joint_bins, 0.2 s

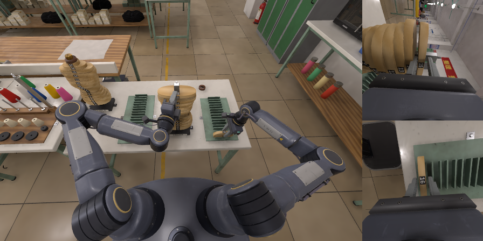R joints 68 81 79 102 92 -80 -57, 444 -276 59, 0 26 -97, 100 0 0, 29. L joints 26 74 65 135 -1 -90 10, 490 9 323, 97 -26 0, 0 0 100, 26. Torso joints 535. Base. Camera 44 -3 789, 56 -2 -83, -3 -100 0

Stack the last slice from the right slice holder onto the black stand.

128 128 128 128 128 128 128 7 128 128 128 128 128 128 128 73 128 128 128 128
